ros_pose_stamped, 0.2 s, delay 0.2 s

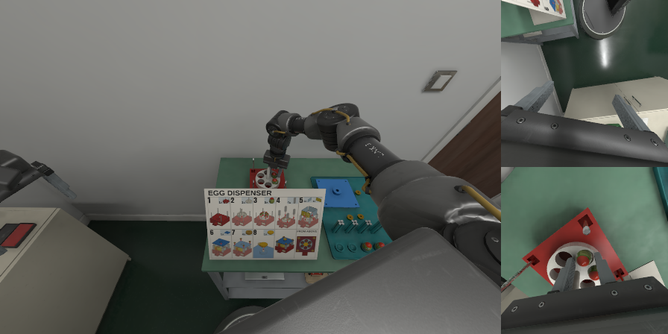R 624 -360 107, 0 0 -100, -70 -71 0, 37. L 430 280 461, 0 0 -100, -71 71 0, 110. Base. Camera 124 -30 776, 63 -26 -73, -38 -93 0
right_pose: {position: {x: 0.6239, y: -0.3602, z: 0.1068}, orientation: {x: 0.926, y: -0.378, z: 0.000, w: 0.001}}
right_gripper: {position: 0.0366}
left_pose: {position: {x: 0.4299, y: 0.2802, z: 0.4606}, orientation: {x: 0.383, y: -0.924, z: -0.001, w: 0.001}}
left_gripper: {position: 0.1100}
base: {forward: 0.0000, left: 0.0000, turn_left: 0.000}

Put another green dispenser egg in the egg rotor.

right_pose: {position: {x: 0.6240, y: -0.3604, z: 0.1126}, orientation: {x: 0.926, y: -0.379, z: 0.000, w: 0.001}}
right_gripper: {position: 0.0336}
left_pose: {position: {x: 0.4299, y: 0.2800, z: 0.4606}, orientation: {x: 0.383, y: -0.924, z: -0.001, w: 0.001}}
